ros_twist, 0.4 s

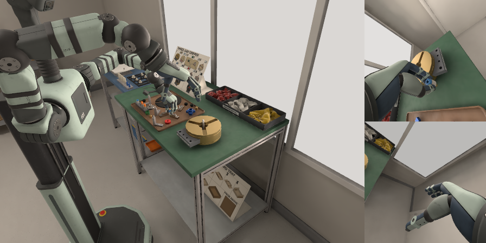R 525 -249 458, 0 0 -100, 100 0 0, 81, tips 13 -10 103, 18 89 104, 3 89 105, -11 90 102. L 476 220 141, -1 -1 -100, -81 59 0, 8, tips 13 -25 105, 19 -47 106, 5 -44 104, -9 -36 47. Base. Camera 515 -851 762, 1 84 -54, 100 -6 -7

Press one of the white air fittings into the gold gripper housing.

right_twist: {linear: {x: 0.000, y: -0.001, z: 0.000}, angular: {x: 0.00, y: 0.00, z: 0.00}}
right_gripper: {position: 0.081}
right_thumb: {thumb_x: 0.000, thumb_y: 0.000, thumb_z: 0.000}
right_index: {index_x: 0.000, index_y: 0.000, index_z: 0.000}
right_middle: {middle_x: 0.000, middle_y: 0.000, middle_z: 0.000}
right_ring: {ring_x: 0.000, ring_y: 0.000, ring_z: 0.000}
left_twist: {linear: {x: 0.105, y: -0.167, z: -0.024}, angular: {x: 0.00, y: -0.01, z: -0.83}}
left_gripper: {position: 0.000}
left_thumb: {thumb_x: -0.002, thumb_y: -0.007, thumb_z: -0.002}
left_index: {index_x: 0.001, index_y: 0.000, index_z: -0.001}
left_middle: {middle_x: 0.000, middle_y: 0.002, middle_z: 0.000}
left_ring: {ring_x: 0.000, ring_y: 0.000, ring_z: 0.000}
cmd_vel: {linear: {x: 0.000, y: 0.000}, angular: {z: 0.000}}
